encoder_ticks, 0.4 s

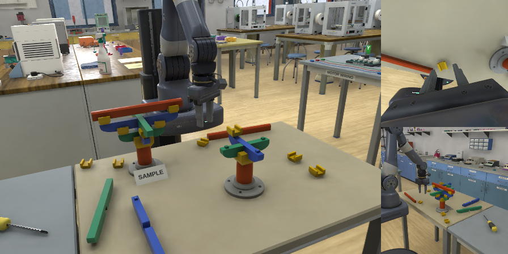R joints 0 17 121 0 42 -30, 341 0 100, 0 0 -100, 49 -87 0, 42. Torso joints 482. Base. Camera 1136 -363 435, -86 34 -38, 38 92 -4
2050,2245,3422,2050,2526,1709,42,482,0,0,2048

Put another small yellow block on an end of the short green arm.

2048,2308,3488,2054,2401,1667,42,482,0,0,2048
